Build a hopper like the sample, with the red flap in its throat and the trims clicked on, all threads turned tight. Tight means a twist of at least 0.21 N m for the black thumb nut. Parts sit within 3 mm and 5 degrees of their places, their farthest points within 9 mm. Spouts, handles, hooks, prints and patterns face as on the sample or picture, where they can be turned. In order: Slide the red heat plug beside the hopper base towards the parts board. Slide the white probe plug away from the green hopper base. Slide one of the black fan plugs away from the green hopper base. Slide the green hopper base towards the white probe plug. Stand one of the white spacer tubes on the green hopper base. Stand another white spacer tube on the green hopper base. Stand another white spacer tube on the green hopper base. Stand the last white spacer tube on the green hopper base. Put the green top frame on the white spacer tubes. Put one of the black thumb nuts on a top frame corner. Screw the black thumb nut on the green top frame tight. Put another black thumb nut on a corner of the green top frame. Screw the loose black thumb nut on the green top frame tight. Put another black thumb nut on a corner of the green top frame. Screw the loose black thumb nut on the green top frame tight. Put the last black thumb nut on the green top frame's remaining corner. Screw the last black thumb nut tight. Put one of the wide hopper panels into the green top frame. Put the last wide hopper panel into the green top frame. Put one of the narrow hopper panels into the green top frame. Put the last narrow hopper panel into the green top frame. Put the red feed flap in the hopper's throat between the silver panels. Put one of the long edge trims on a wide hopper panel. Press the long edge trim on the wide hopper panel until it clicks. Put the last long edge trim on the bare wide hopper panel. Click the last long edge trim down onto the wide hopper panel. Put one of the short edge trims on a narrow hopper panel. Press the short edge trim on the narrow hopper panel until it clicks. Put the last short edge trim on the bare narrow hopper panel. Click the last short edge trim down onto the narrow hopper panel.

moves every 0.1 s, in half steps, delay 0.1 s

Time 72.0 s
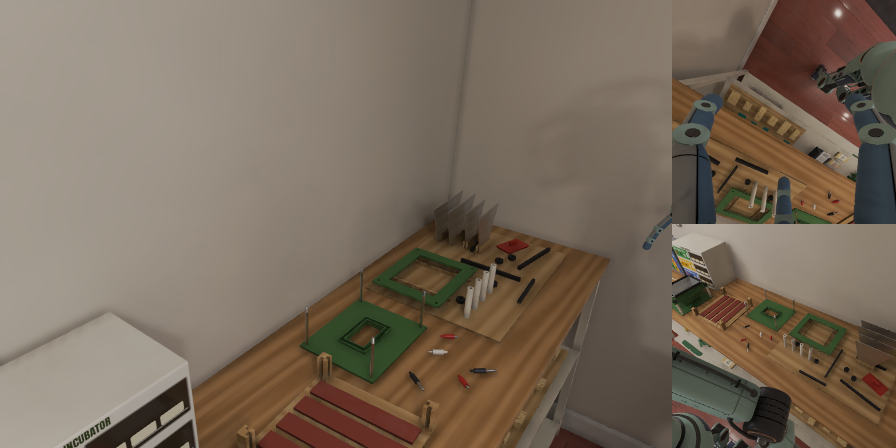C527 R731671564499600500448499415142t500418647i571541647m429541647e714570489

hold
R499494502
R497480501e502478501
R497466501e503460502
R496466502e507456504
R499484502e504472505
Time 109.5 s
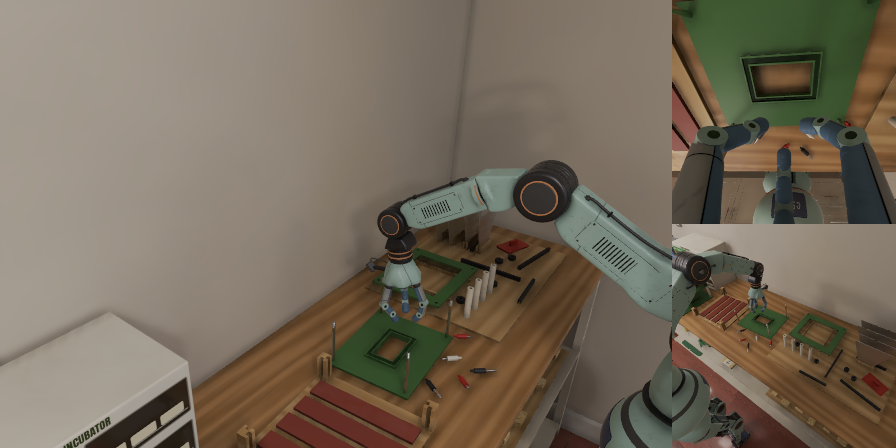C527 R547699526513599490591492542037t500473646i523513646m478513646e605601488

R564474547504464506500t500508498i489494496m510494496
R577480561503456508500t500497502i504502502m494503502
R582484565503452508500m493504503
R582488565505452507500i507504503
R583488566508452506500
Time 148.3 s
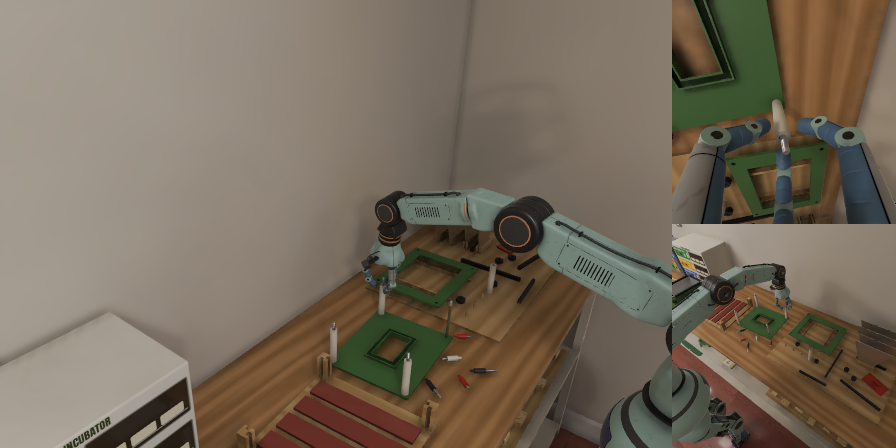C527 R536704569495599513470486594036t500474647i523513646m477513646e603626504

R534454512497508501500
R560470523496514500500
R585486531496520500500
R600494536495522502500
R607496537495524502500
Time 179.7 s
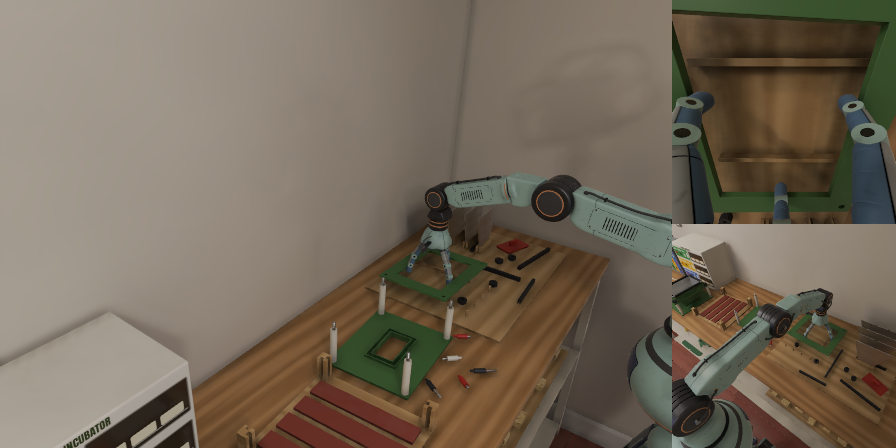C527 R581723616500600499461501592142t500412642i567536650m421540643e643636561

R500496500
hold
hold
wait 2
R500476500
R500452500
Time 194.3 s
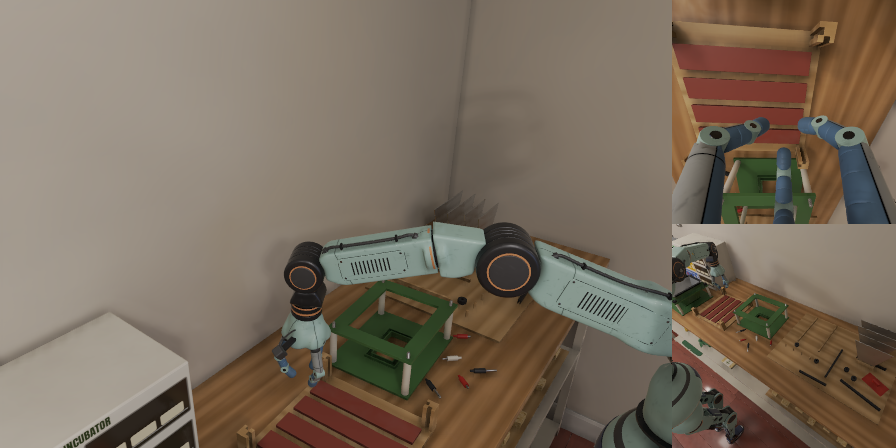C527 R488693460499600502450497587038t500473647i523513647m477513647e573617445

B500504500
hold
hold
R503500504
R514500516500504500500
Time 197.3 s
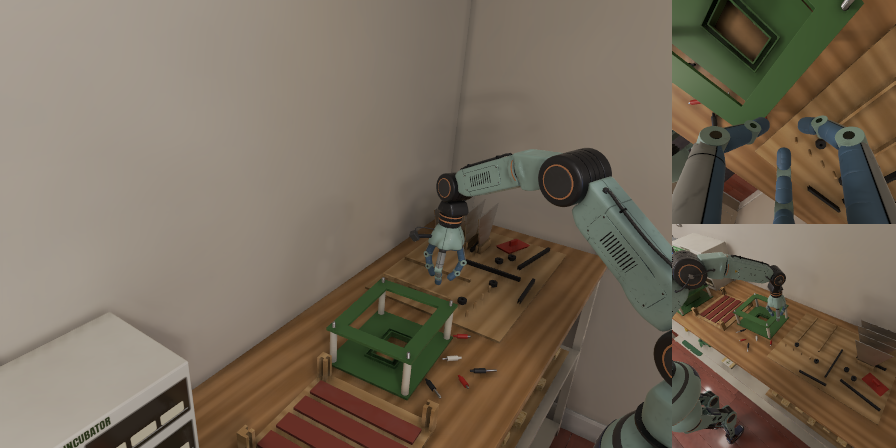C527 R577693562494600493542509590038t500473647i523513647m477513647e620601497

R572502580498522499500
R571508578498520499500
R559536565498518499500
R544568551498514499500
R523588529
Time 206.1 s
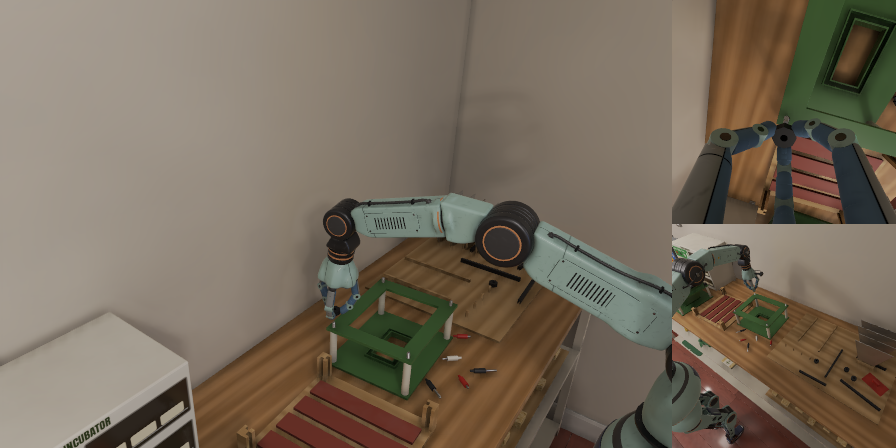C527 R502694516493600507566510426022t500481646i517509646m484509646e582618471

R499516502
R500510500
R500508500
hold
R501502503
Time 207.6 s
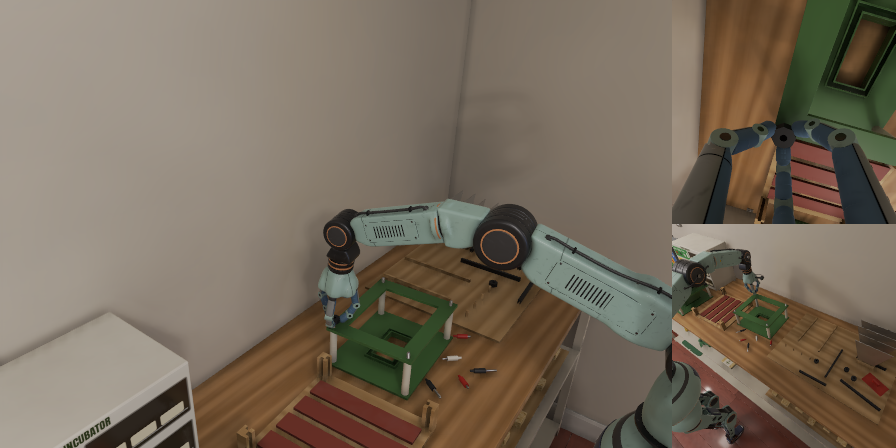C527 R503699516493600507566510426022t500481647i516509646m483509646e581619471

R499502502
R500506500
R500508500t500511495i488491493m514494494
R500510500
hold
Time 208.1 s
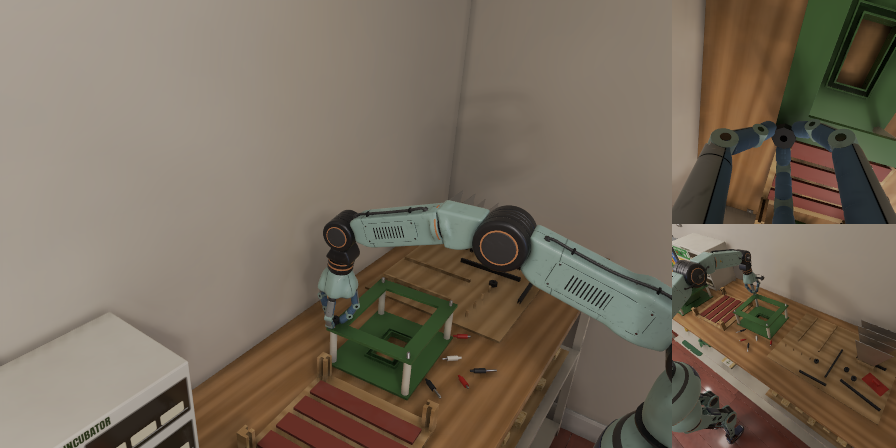C527 R502700516493600507566510426022t500482646i516509646m483509646e581620471

hold
R501502503
hold
hold
R501502503496544503500
R502502501495590506500
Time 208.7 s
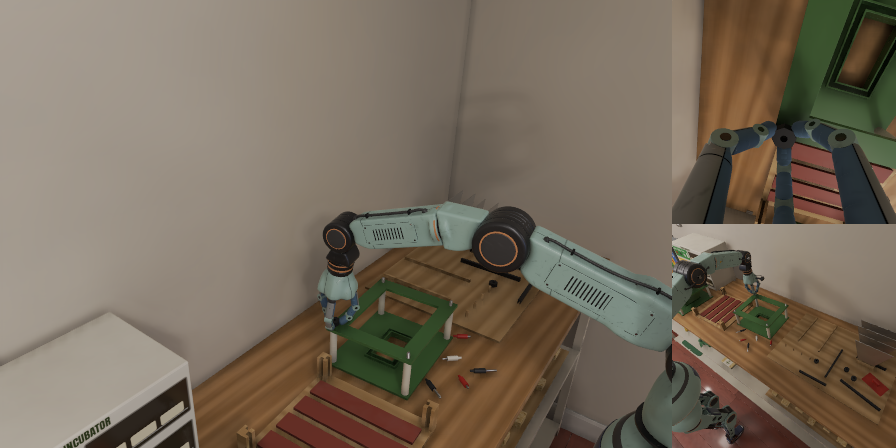C527 R502701516493600507556509418022t500482646i516509646m483510646e581621471

R502502501494606508500
R502502501494606508500
R502502501492608507500
R500502500491610509500m513491493
R502502501493608510500
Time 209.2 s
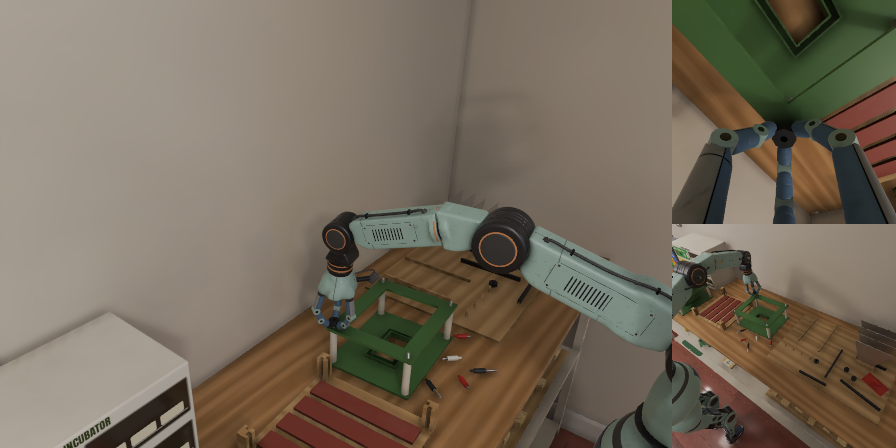C527 R502701516493600507460504409022t500482646i517509646m484510647e581621471

R502502501494608508500
R500502500492608507500
R500502500491606509500
R500502500493606510500
R500500500494606508500
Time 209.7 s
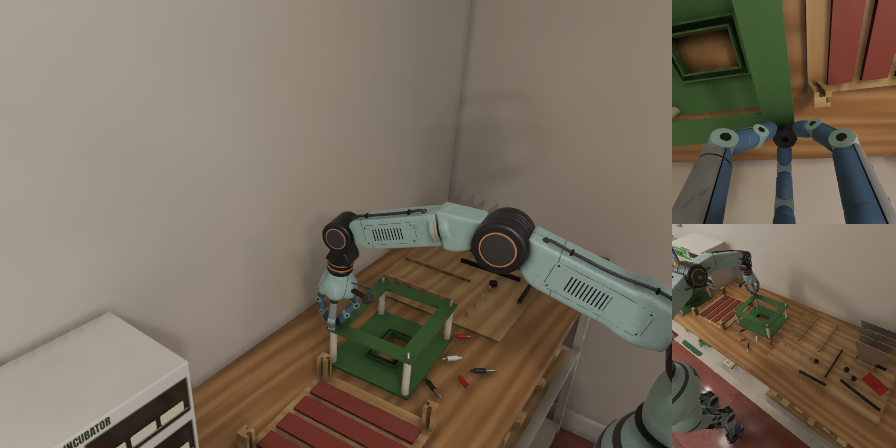C527 R503701516494600507401495486021t500483646i517510646m483510647e581621471

R497500501494606508500t500509496i486492493m514491492
R497502501493606510500
R499500502493606510500
R499500502493608510500
R497502501494608508500
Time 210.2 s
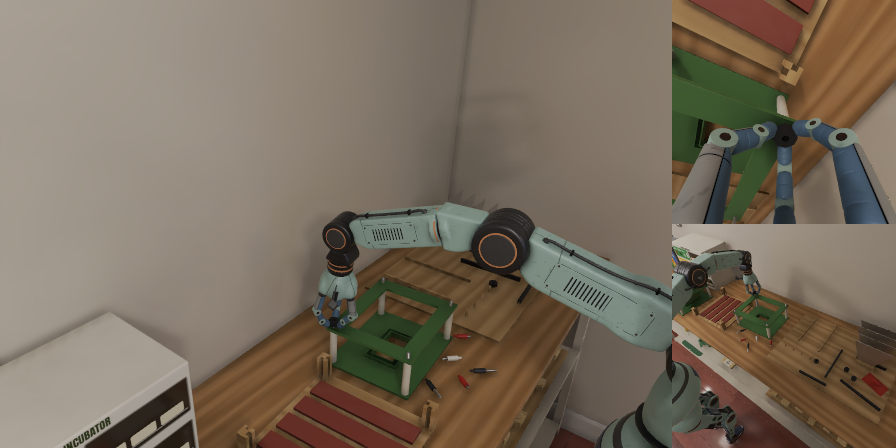C527 R503701516494600506436491576021t500483645i518509646m484510646e581621471

R497500501494608508500
R497500501493608510500
R499500502495608511500i484493492m512491493
R498500504496606509500
R498500504494606508500
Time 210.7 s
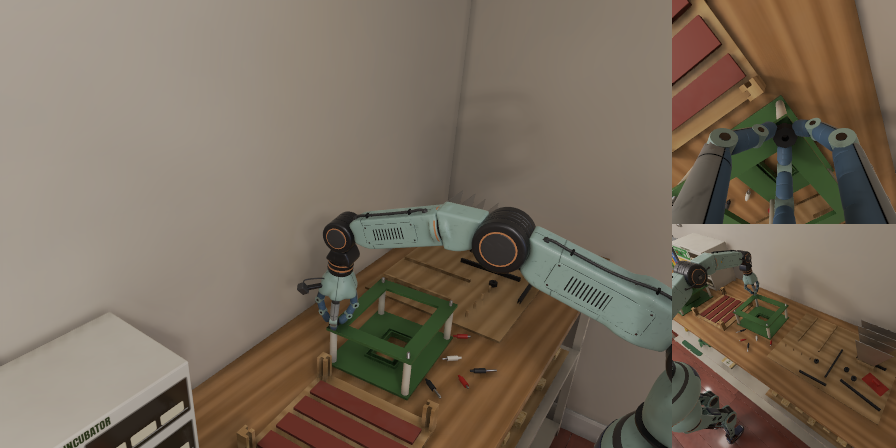C527 R502701516493600506532496595021t500482646i517509646m484510646e581621471

R498500504494606508500
R499500502494608508500
R499500502494606508500
R499500502496606509500
R501500503496606509500
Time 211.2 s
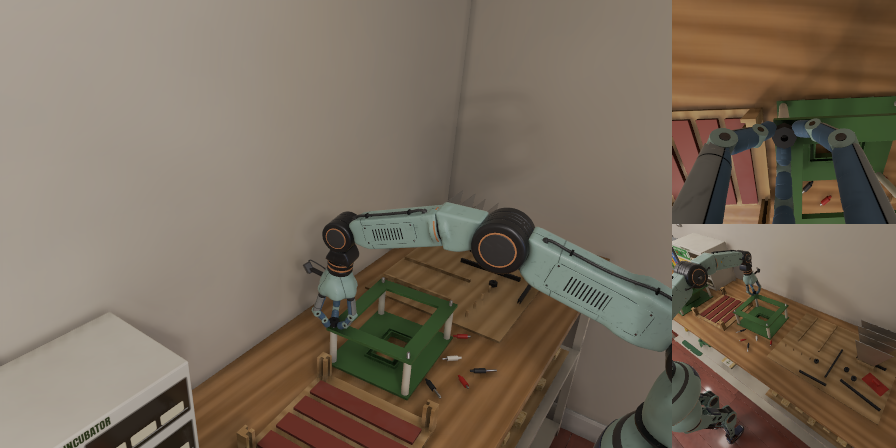C527 R502701516493600506597505523021t500482646i517510646m484509646e581621471

R501500503494600508500
R501500503496562504500
R501500503499522502500
hold
hold
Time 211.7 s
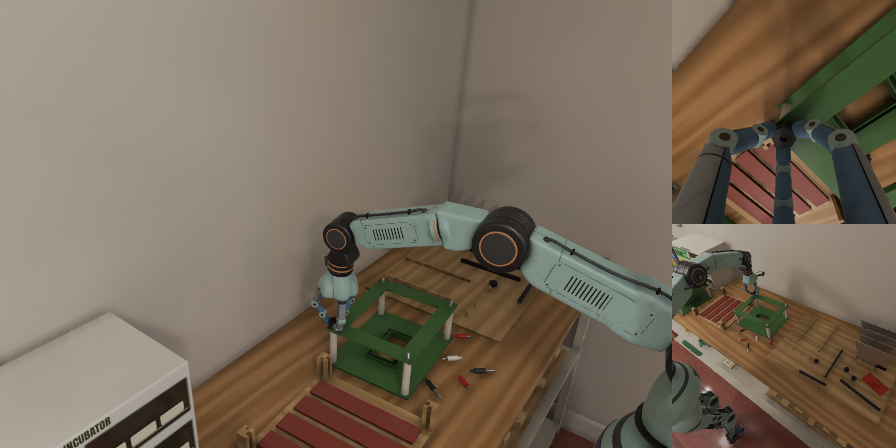C527 R502701516493600506597509476022t500481646i516510646m483509646e581621471

Rt500505498i493496497m507497497
Rt500501500i499500500m501500500
Rt500498500i502501500m498501500
Rt500496500i504502500m497502500
hold
R500502500500500500500m498501500
hold
Rt500499500
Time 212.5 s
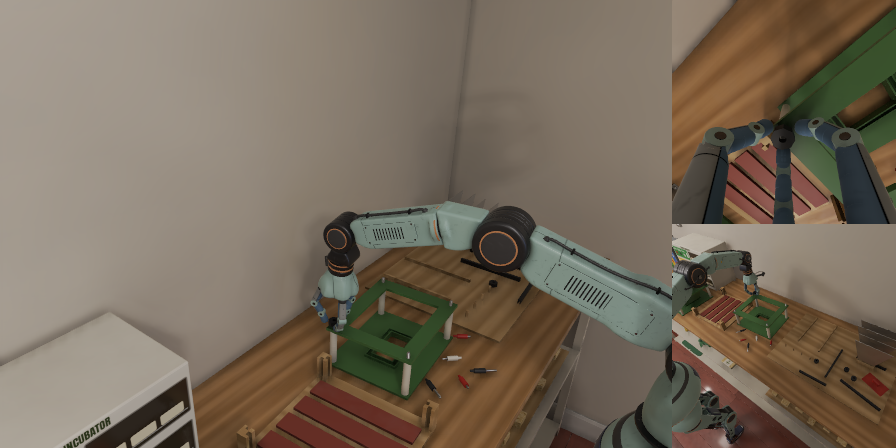C527 R502701516493600507597509476031t500477647i520512647m479511646e581621471

R500500500501476498500i501501500m500501500
R500500500504432496500t500499500m500501500
R500500500506402492500t500499500
R499500497506392492500i501500500
R500500500506394492500
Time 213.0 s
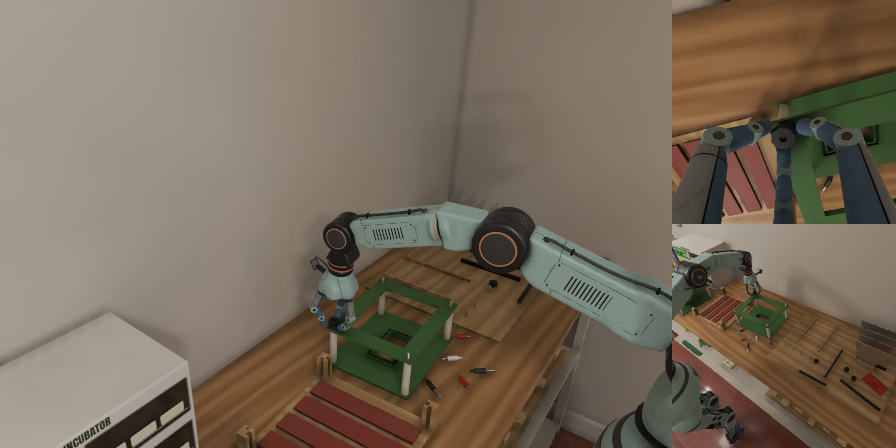C527 R502701516493600506592504539033t500475647i521513647m479512646e581621471

R500498500506392492500
R500500500504390491500
R500500500504392491500
R500500500505394494500
R500500500505392494500
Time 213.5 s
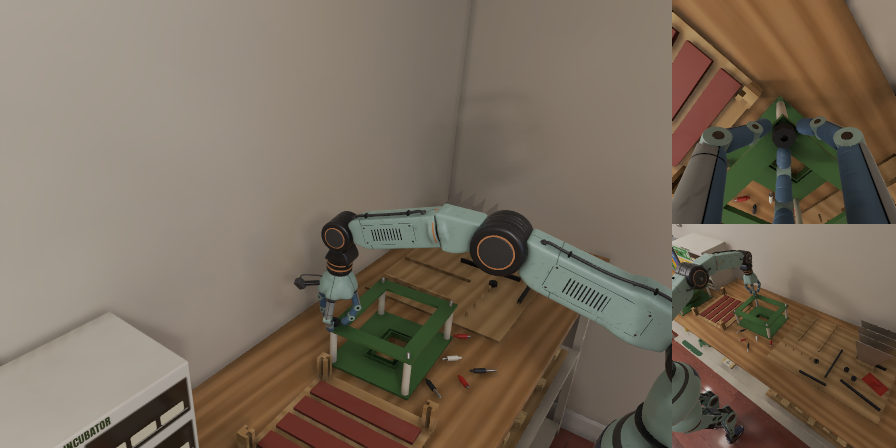C527 R502701516494600505515496599033t500475647i522512647m479512646e581623472

R500500500504390493500
R500500500504392493500
R500500500505394494500
R500500500505392494500
R500500500504392493500
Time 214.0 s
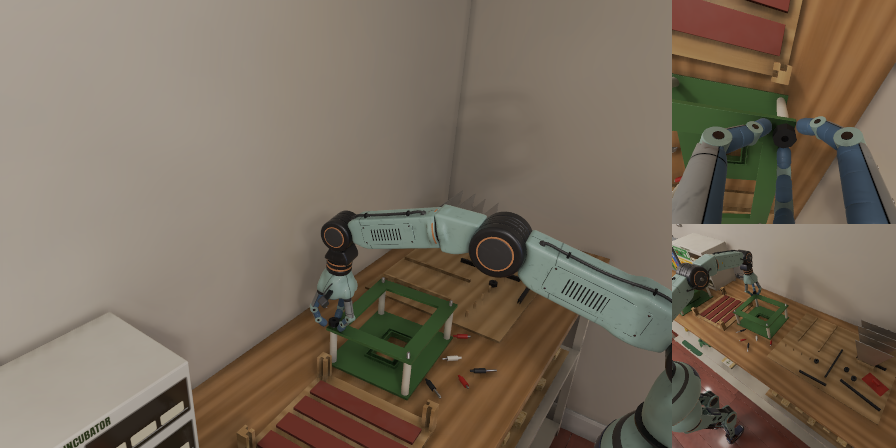C527 R502701516495600504422494563033t500475647i522512647m479512646e580624472

R500500500503392495500
R499500502503392495500
R499500502504392496500
R500500500504392496500
R501500498504392496500
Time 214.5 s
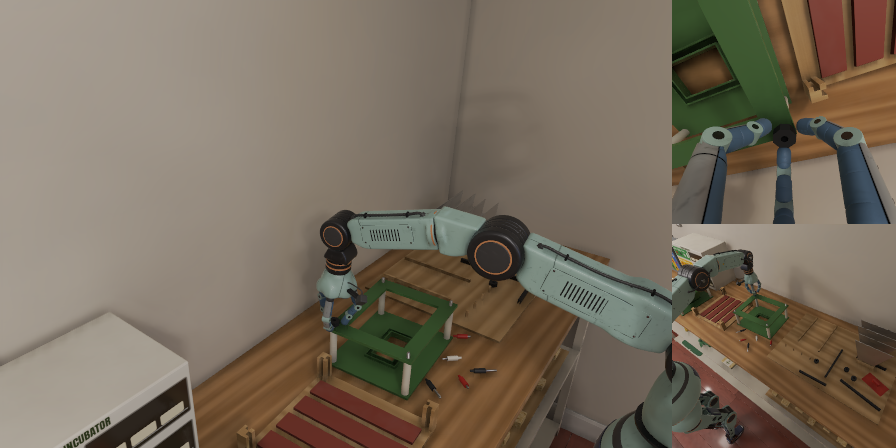C527 R502701516496600503406497466033t500475647i522512647m479512646e580626473

R500500500504392496500
R500500500503390495500
R500500500503390495500
R500502500504390497500
R500500500504392497500
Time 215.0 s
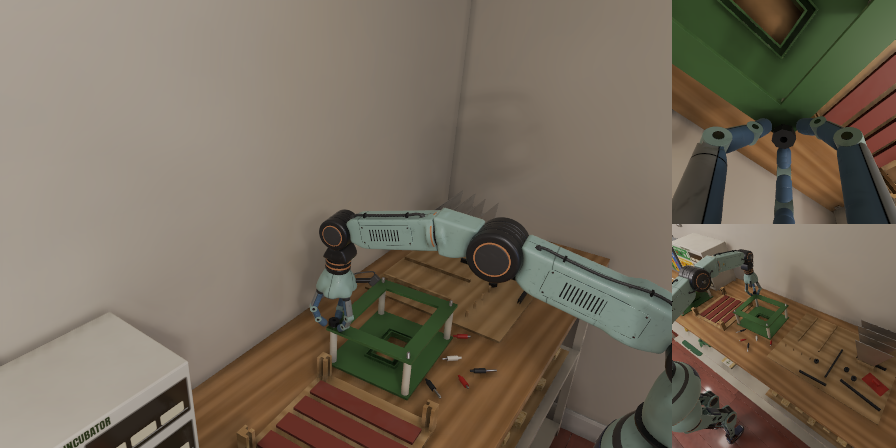C527 R502701516496600502481501402033t500475647i522512647m479512646e580627473

R500498500504392497500
R499500502504392497500
R499500502504392497500
R500500500502416496500
R500500500501460498500
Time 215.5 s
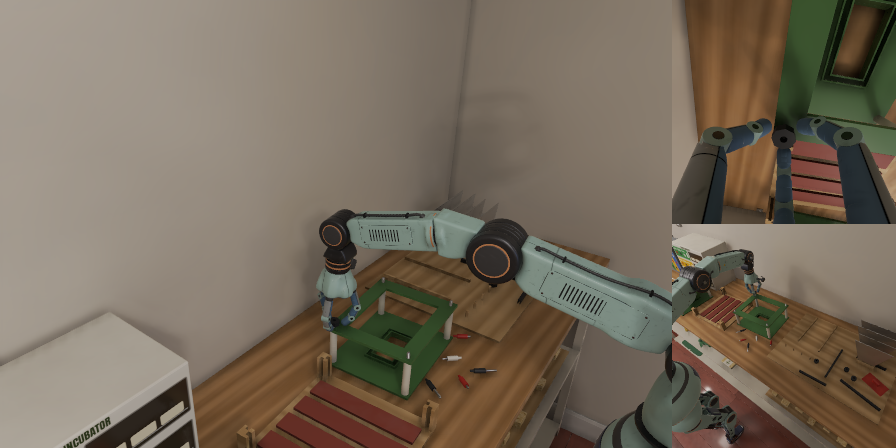C527 R502701516497600501569503428033t500475647i522512647m479512646e579629473

hold
hold
hold
Rt500505500i496498500m504498500
hold
Rt500505500i496497500m504498500
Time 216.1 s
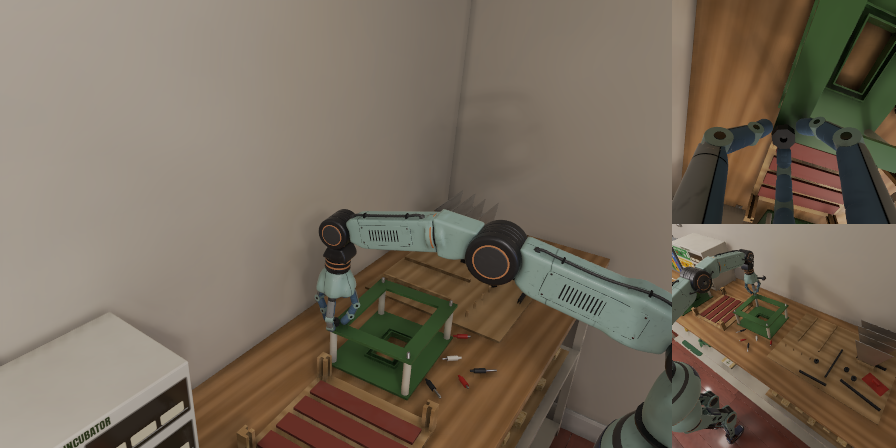C527 R502701516497600501572503431027t500479647i519511647m481511646e579629473

Rt500505500i496497500m504498500
Rt500501500i495497500m502499500
Rt500503498i496498498m503498498
Rt500507496i492495495m509495495
Rt500510495i488494493m512493493
R500500500500524500500t500508497i491495496m509495496
R500498500497568501500i491495496m509494496
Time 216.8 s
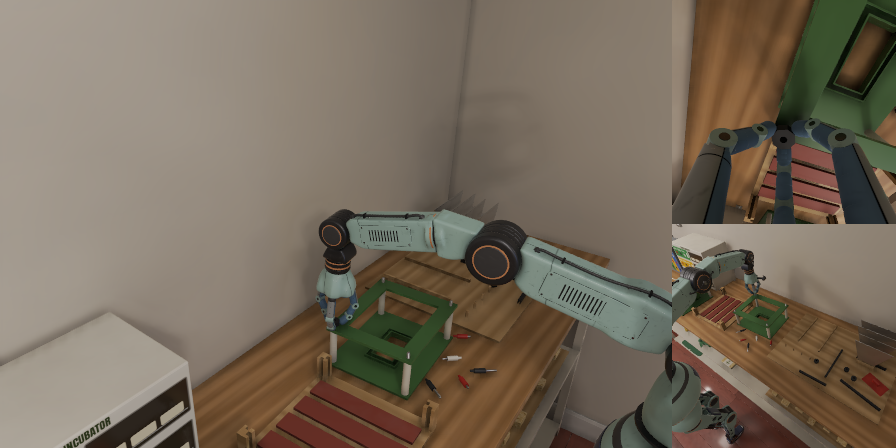C527 R502701516497600501570503429022t500481646i517509646m484510646e579629473

R500498500496598503500
R500500500496606503500t500508497i489495495m510493495
R500500500497608501500t500509496i487494494m511492494
R500500500497610501500t500510495i486494493m512491493
R500500500496608503500
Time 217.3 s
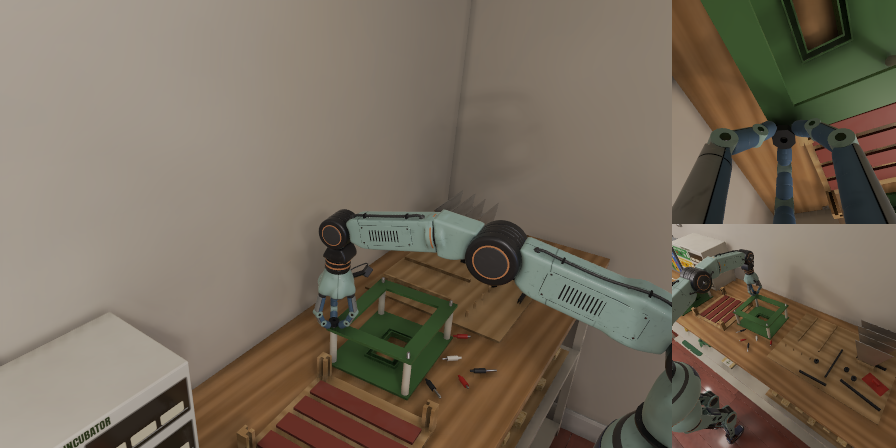C527 R502701516497600501486501401022t500482646i517509646m484510646e579629473

R500498500496608503500t500510496
R500498500496610503500
R500500500496608503500
R500500500496608503500
R500498500497608501500
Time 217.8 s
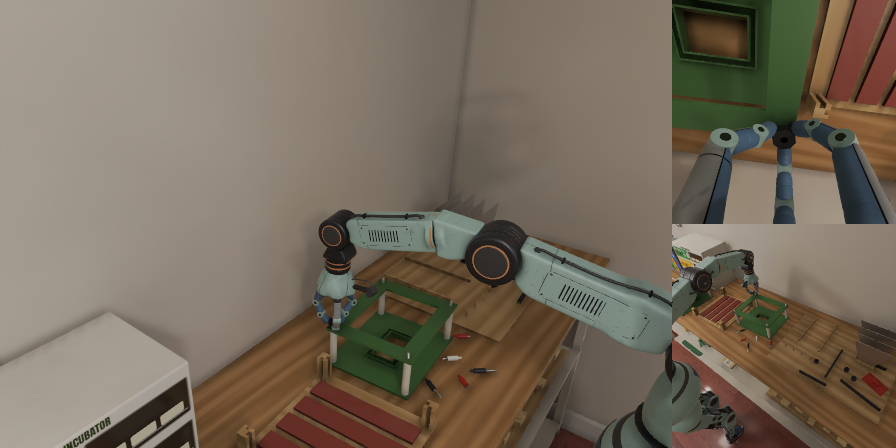C527 R502701516497600501408497462021t500482646i517509646m484510646e579629473

R499498502497608501500
R499500502496608503500
R500500500496608503500
R501498503496610503500
R501498503496610503500
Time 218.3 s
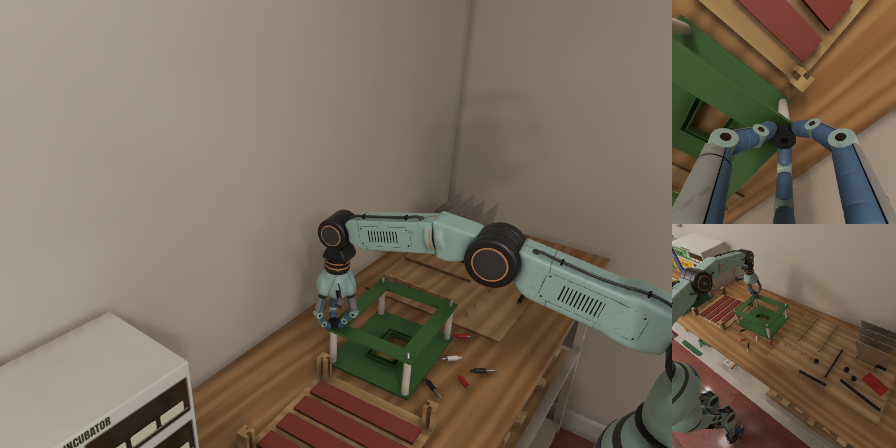C527 R502701516498600501419498559021t500482646i517509646m484510646e579630473

R502498501496608503500
R502500501496610503500
R502500501497608501500
R502498501497608501500
R502498501498608504500i485494493m511490494
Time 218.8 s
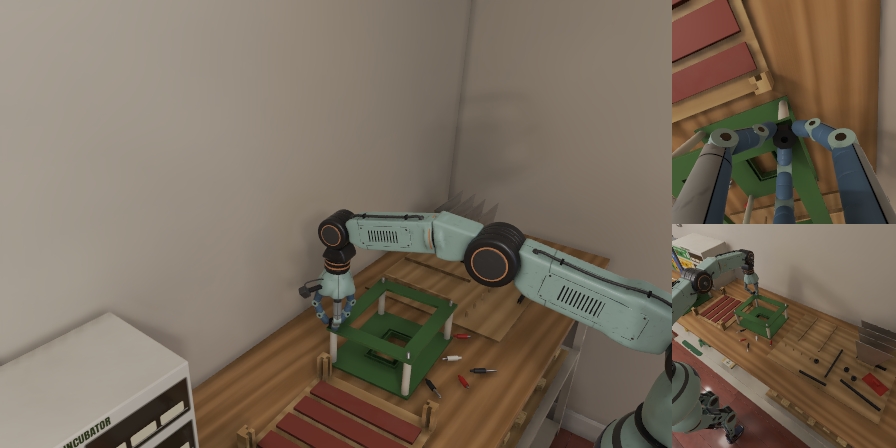C527 R502702516497600500509500600021t500482646i517509646m484510646e579630473

R502500501498608504500
R502500501497608501500
R502500501497610501500
R502500501496608503500
R503500499496608503500
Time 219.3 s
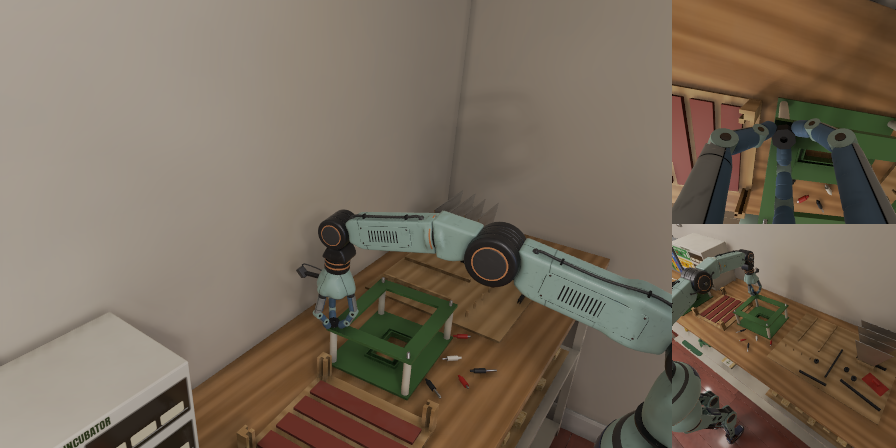C527 R502702516497600501590503544021t500482646i517509646m484509646e579629473

R503500499496610503500
R501500498497584501500
R501498498498540499500
hold
hold
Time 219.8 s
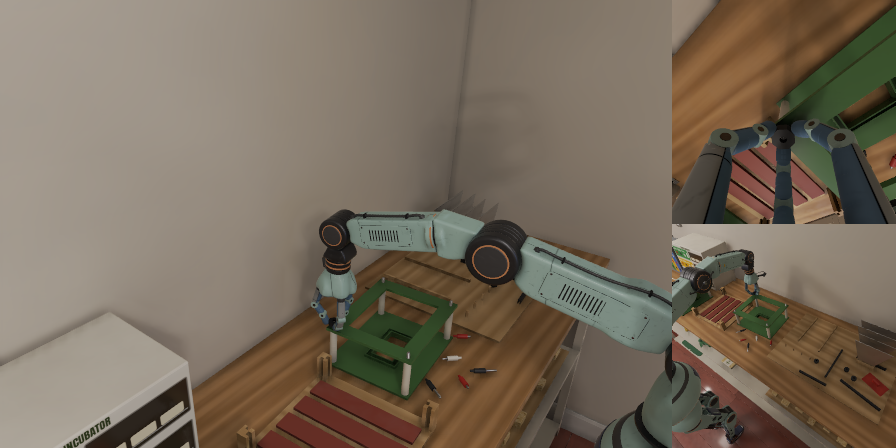C527 R502702516497600501597503475021t500481647i516509646m483509646e579629473

Rt500508496i489496495m509494495
Rt500503499i496499499m503498499
Rt500499500i501501500m499501500
Rt500497500i503502500m497502500
Rt500496500i504502500m496502500
R500500500
Rt500497500
Ri501501500m499501500
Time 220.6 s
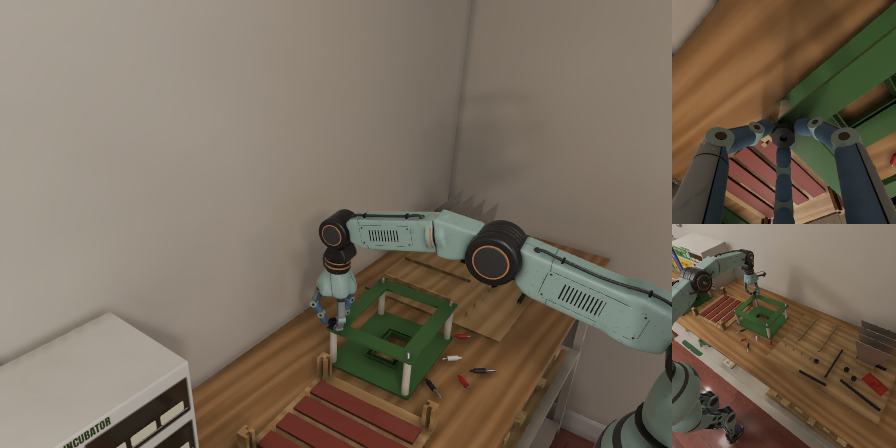C527 R502701516497600501597503476031t500476647i521511647m479511646e579629473

R500500500500494500500
R500500500503456499500
R500500500503414499500
R500500500503396499500
R500500500503390499500
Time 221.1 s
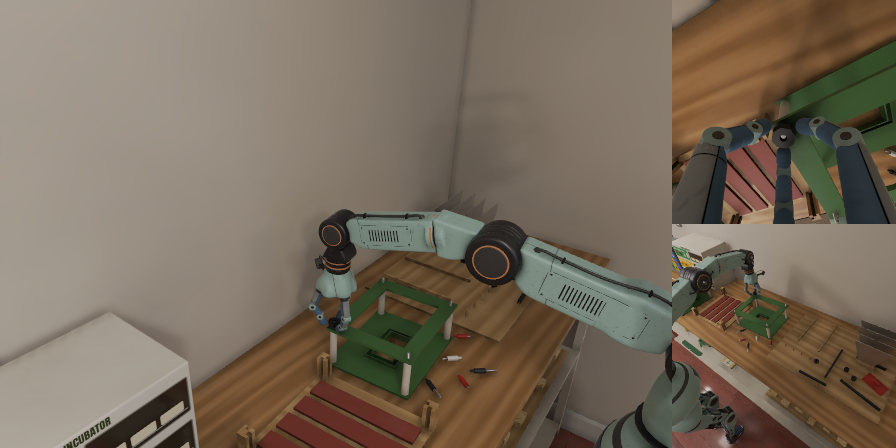C527 R502701516497600501598503519034t500475647i521512647m478512646e579629473

R500500500504390497500
R500500500504390497500
R500500500503392499500
R500500500503392499500
R500500500504392497500
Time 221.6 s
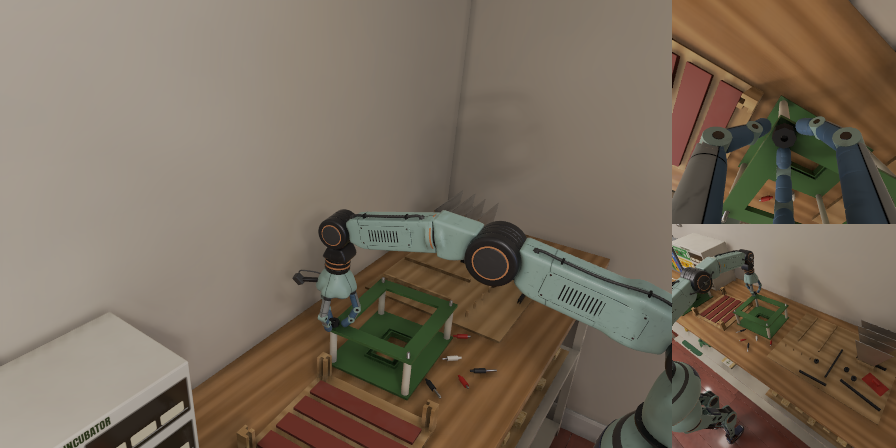C527 R502701516497600500534501594034t500475647i521512647m478512646e579629473

R500500500504392497500
R500500500503392499500
R500500500503392499500
R500500500504390497500
R500500500504392497500
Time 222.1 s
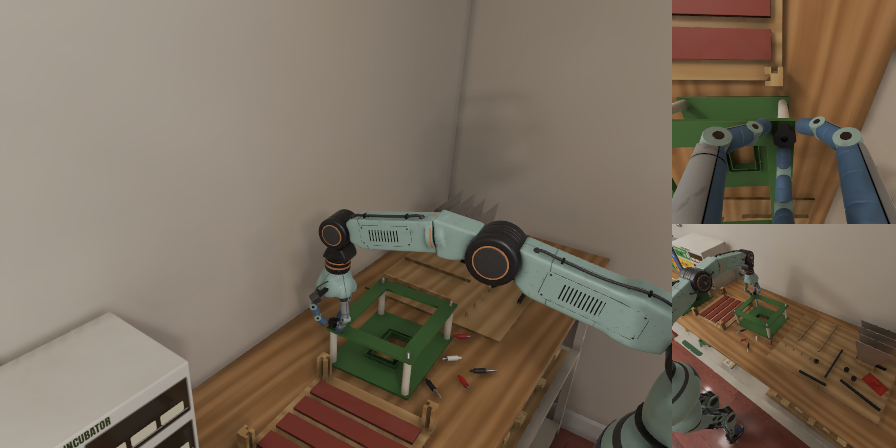C527 R502701516497600501437498578034t500475647i521512647m478512646e579630473

R500500500504390497500
R500500500504394497500
R500500500504392497500
R500500500503390499500
R500500500503390499500
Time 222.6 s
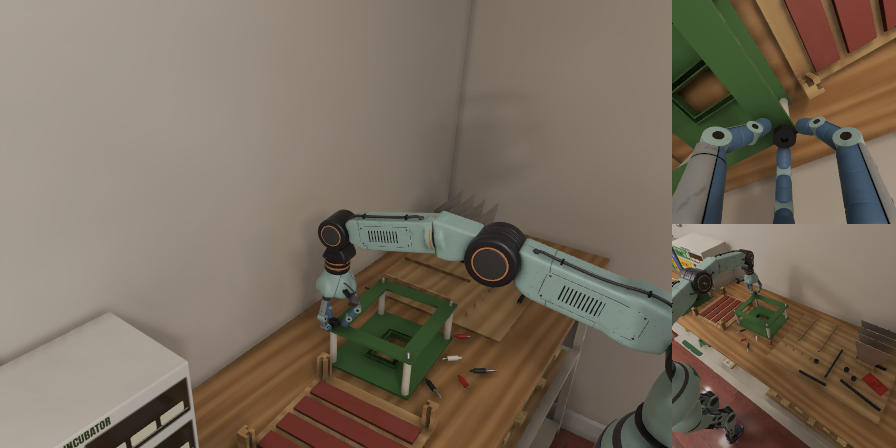C527 R502701516497600501401497487034t500475647i521512647m478512646e579629473

R500500500504390497500
R500500500504392497500
R500500500504392497500
R500500500503394499500
R500500500503392499500
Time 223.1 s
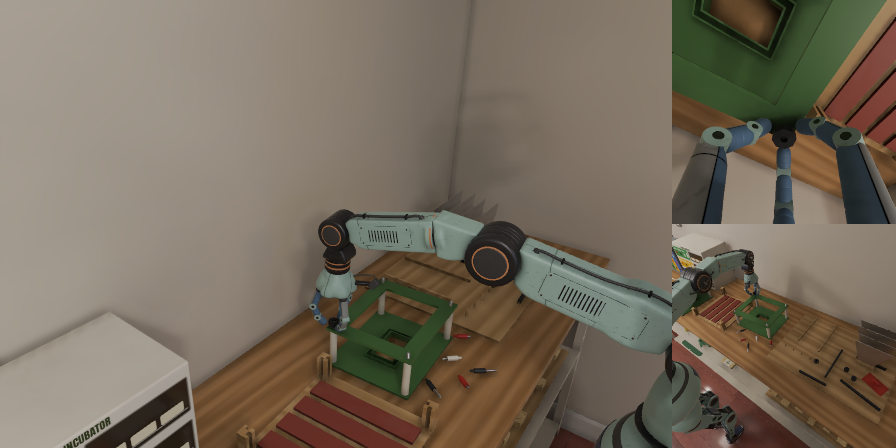C527 R502701516497600501461500408034t500475647i521512647m478512646e579629473

R500500500504390497500
R500500500504392497500
R500500500503392499500
R500500500503398499500
R500500500503436499500
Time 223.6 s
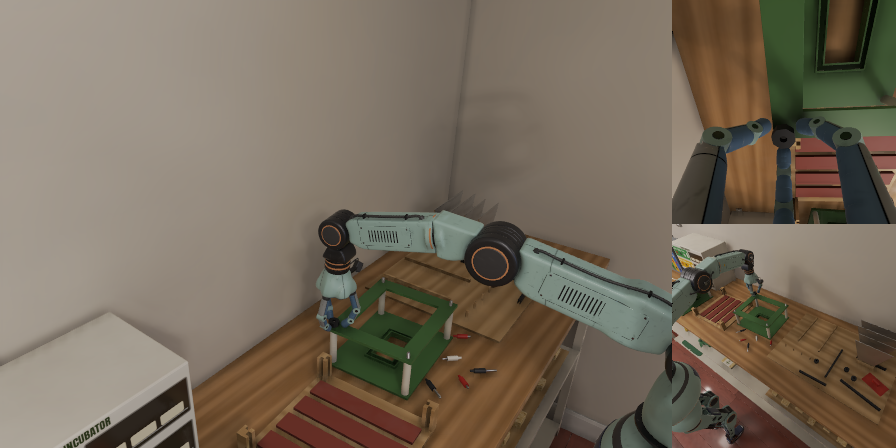C527 R502701516497600501558502419034t500475647i521512647m478512646e579629473

hold
hold
hold
R502500501500500500500t500506500i495497500m504498500
hold
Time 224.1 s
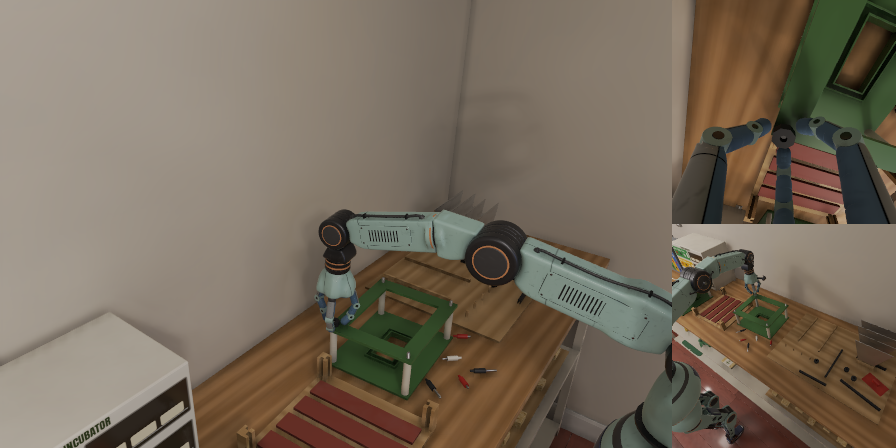C527 R502701516497600501572503431032t500476647i520512647m479512646e579629473

R500500500t500506500i495497500m504498500
Rt500501499i495497499m504498500
Rt500500499i495497499m501500500
Rt500506498i495497498m505497498
Rt500511496i490495495m509494495
Rm510494495
R500500500499524502500
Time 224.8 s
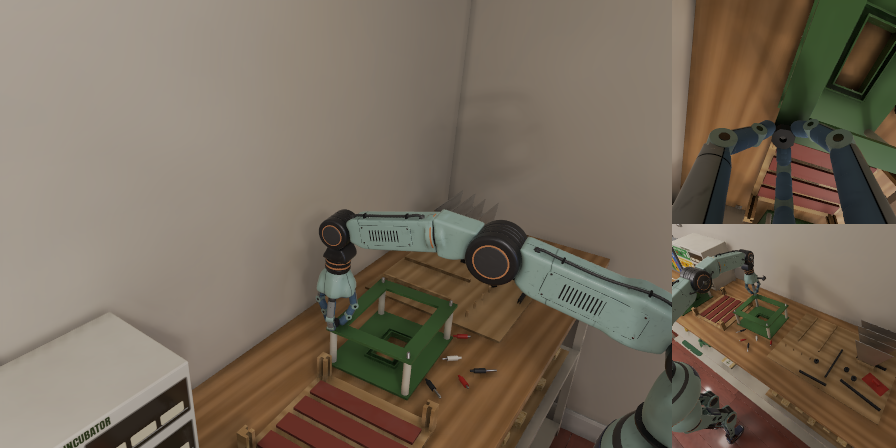C527 R502701516497600501572503431022t500480647i515509647m483510646e579629473

R500500500497568501500i490494495
R500500500497598501500
R500500500497608501500t500510496i489494494m510493495
R500500500496608503500t500511496i487494493m511492494
R500500500496610503500t500512495i486493492m512491493
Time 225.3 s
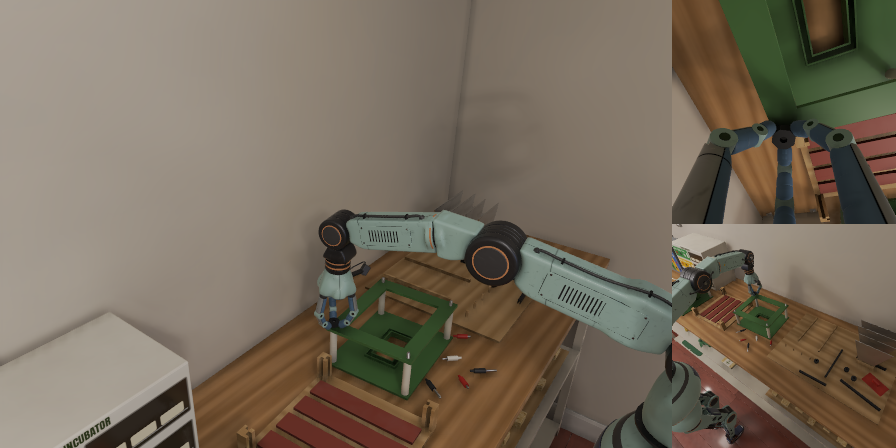C527 R502702516497600501496501400022t500481647i516508647m483511646e579629473

R500500500497608501500m512490493
R498500499497608501500t500511495
R500500500496608503500i485493492
R500500500496608503500
R499500502496610503500
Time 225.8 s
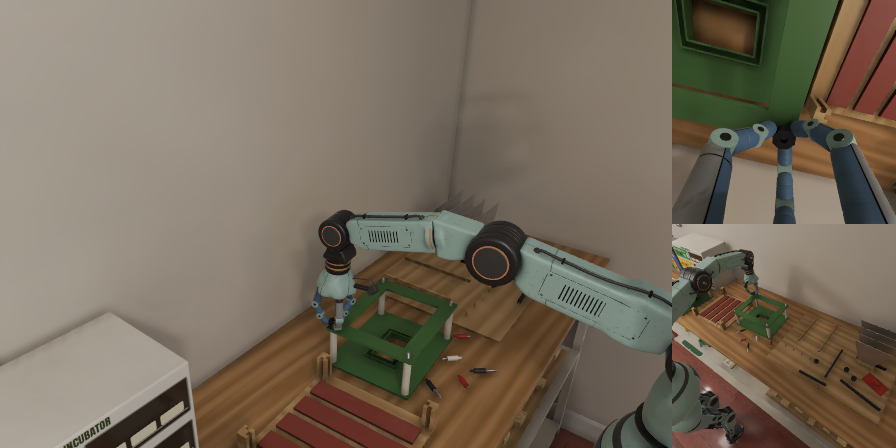C527 R502702516497600501412498453021t500482646i516508646m483511646e579629473

R499500502496608503500
R499500502496608503500
R499500502496608503500
R501500503496608503500
R501500503496610503500
